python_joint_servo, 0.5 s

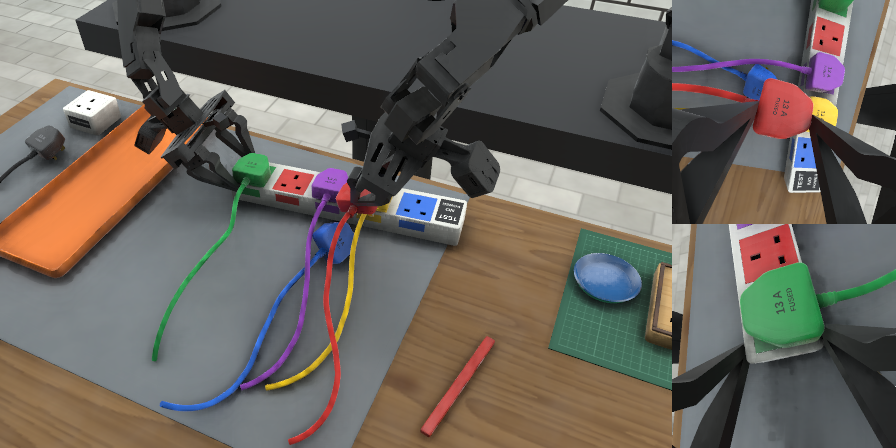R joints 35 37 97 55 41 77, 406 -90 791, -8 60 -80, 99 13 0, 60. L joints 32 32 83 28 60 112, 451 132 876, -9 -42 -91, -99 -3 11, 46. Camera 997 360 1384, -64 -32 -70, -43 90 -2
right.servo_j([0.619, 0.650, 1.691, 0.957, 0.708, 1.341])
right.gripper.move(0.060)
left.servo_j([0.553, 0.552, 1.444, 0.482, 1.042, 1.953])
left.gripper.move(0.046)

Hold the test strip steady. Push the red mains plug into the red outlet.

right.gripper.move(0.049)
left.servo_j([0.776, 0.544, 1.548, 0.705, 0.644, 1.953])
left.gripper.move(0.036)
